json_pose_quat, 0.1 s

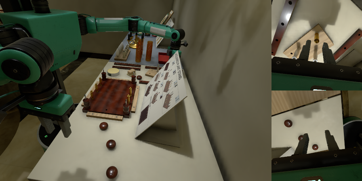R 567 -456 188, 0 0 -100, -99 -17 0, 43. L 760 340 97, 0 0 -100, 61 -79 0, 31. Base. Camera 844 -610 514, -28 76 -58, 93 37 5
{"right": {"position": [0.567, -0.456, 0.188], "rotation": [0.001, -0.764, 0.645, -0.001], "gripper": 0.043}, "left": {"position": [0.760, 0.340, 0.097], "rotation": [0.002, 0.946, 0.325, -0.002], "gripper": 0.031}, "base": [0.000, 0.000, 0.000]}

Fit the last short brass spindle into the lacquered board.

{"left": {"position": [0.760, 0.340, 0.091]}}
